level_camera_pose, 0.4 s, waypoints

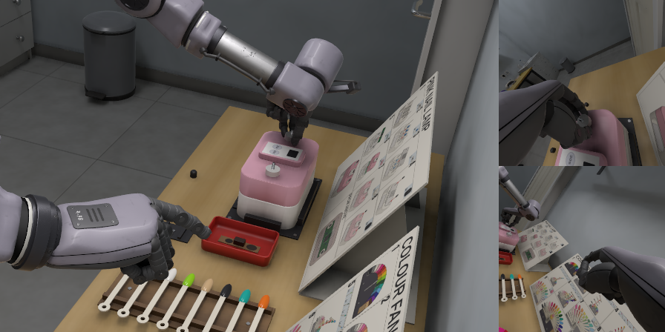R -52 467 526, 44 88 20, 79 -48 37, 0, tips 32 78 95, 26 110 122, 5 41 64, -11 37 59, -27 36 54. L 148 643 1157, 0 100 -1, 24 -1 -97, 18, tips 15 -31 124, 22 -64 125, 5 -63 124, -11 -40 61, -27 -37 55. Base. Camera 759, 5 53 85, 100 -10 0
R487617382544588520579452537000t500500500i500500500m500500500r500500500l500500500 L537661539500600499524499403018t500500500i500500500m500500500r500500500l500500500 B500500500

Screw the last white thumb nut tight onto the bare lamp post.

Rt500501500 L537661539500600499442499419003t502475490i499515495m500511495r500499496l500499497
